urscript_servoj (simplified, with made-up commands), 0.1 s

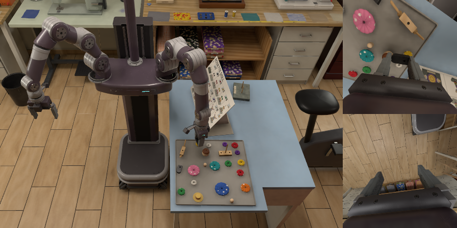R joints 43 17 18 108 0 38 -43, 322 -433 248, 0 0 -100, 0 100 0, 94. L joints 30 33 32 100 1 14 74, 369 363 94, 2 0 -100, -96 -26 -2, 45. Torso joints 799. Base. Camera 1305 183 1374, -66 2 -75, 1 100 1
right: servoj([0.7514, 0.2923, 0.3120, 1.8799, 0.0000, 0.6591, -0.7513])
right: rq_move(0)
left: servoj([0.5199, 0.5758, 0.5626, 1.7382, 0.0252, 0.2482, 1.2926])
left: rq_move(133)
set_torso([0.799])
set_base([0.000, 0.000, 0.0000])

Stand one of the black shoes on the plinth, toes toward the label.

right: servoj([0.7507, 0.2929, 0.3119, 1.8790, 0.0001, 0.6589, -0.7507])
left: servoj([0.6212, 0.4386, 0.5476, 1.8437, 0.0062, 0.3023, 1.1050])
left: rq_move(160)
set_base([0.000, 0.000, -0.0001])
